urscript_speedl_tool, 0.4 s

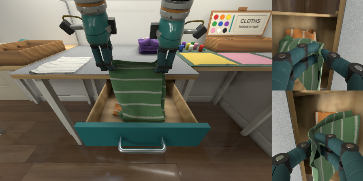R 81 127 312, 1 94 33, -1 33 -94, 0, tips 0 -9 146, 12 3 147, -12 3 148. L -89 117 314, 0 94 34, 0 -34 94, 0, tips 0 11 145, 12 -6 146, -12 -5 147. Base. Head 0 35. Camera 977, 0 57 82, 100 0 0

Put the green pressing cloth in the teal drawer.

speedl(in_tool([-0.002, -0.056, 0.038, 0.10, 0.00, 0.00]), a=5) # right
rq_move(255) # right
set_thumb([0.000, 0.000, 0.000]) # right
set_index([0.000, 0.000, 0.000]) # right
set_middle([0.000, 0.000, 0.000]) # right
speedl(in_tool([0.001, 0.057, 0.040, -0.10, 0.00, 0.01]), a=5) # left
rq_move(255) # left
set_thumb([0.000, 0.000, 0.000]) # left
set_index([0.000, 0.000, 0.000]) # left
set_middle([0.000, 0.000, 0.000]) # left
set_base([0.000, 0.000, 0.000])
set_head([0.00, 0.00])
